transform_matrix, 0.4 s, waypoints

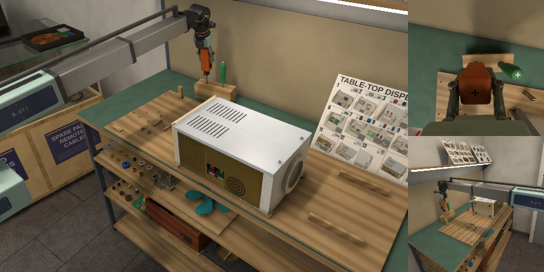R 1077 -12 197, 26 6 -96, 22 -98 0, 41. Base. Camera -33 -926 829, 61 52 -60, 63 -77 -2
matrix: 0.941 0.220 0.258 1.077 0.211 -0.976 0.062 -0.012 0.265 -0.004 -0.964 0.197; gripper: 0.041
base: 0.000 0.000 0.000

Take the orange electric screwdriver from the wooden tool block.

matrix: 0.941 0.220 0.259 1.063 0.210 -0.976 0.063 -0.012 0.267 -0.005 -0.964 0.263; gripper: 0.032
